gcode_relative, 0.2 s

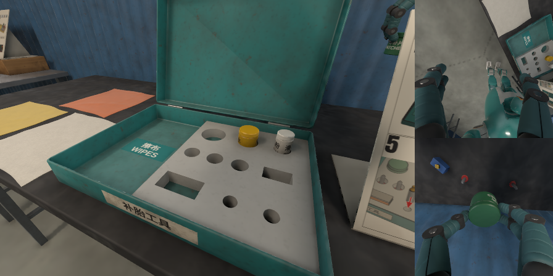R 340 -688 237, 18 -18 -97, 73 68 1, 48, tips 0 -32 145, 12 32 147, -12 32 146. L 474 233 484, 0 0 -100, 0 -100 0, 126, tips 0 75 145, 12 -74 147, -12 -74 147. Base. Head -31 32. Camera 185 -47 241, 73 -44 -52, -52 -85 0

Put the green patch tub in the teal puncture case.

T1 G91 G1 X-10.5 Y18.9 Z24.2 A0.0 B0.0 C0.0 S32.5
